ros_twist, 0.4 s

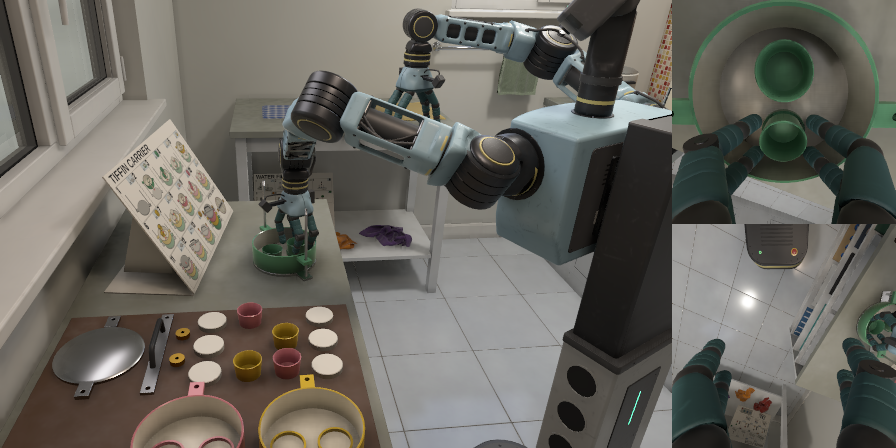R 473 48 302, 0 0 -100, 0 100 0, 112, tips 19 -66 131, 19 66 131, -19 66 131, -19 -66 131. L 513 341 41, 0 0 -100, 100 5 0, 42, tips 19 29 131, 19 -29 131, -19 -29 131, -19 28 131. Base. Camera -473 869 636, 75 -49 -44, -53 -84 2

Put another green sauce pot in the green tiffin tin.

right_twist: {linear: {x: 0.001, y: 0.000, z: 0.000}, angular: {x: 0.00, y: 0.00, z: 0.00}}
right_gripper: {position: 0.112}
right_thumb: {thumb_x: 0.000, thumb_y: 0.000, thumb_z: 0.000}
right_index: {index_x: 0.000, index_y: 0.000, index_z: 0.000}
right_middle: {middle_x: 0.000, middle_y: 0.000, middle_z: 0.000}
right_ring: {ring_x: 0.000, ring_y: 0.000, ring_z: 0.000}
left_twist: {linear: {x: -0.001, y: -0.001, z: 0.112}, angular: {x: 0.00, y: 0.00, z: 0.00}}
left_gripper: {position: 0.052}
left_thumb: {thumb_x: 0.000, thumb_y: 0.012, thumb_z: 0.000}
left_index: {index_x: 0.000, index_y: -0.012, index_z: 0.000}
left_middle: {middle_x: 0.000, middle_y: -0.016, middle_z: 0.000}
left_ring: {ring_x: 0.000, ring_y: 0.021, ring_z: 0.000}
cmd_vel: {linear: {x: 0.000, y: 0.000}, angular: {z: 0.000}}
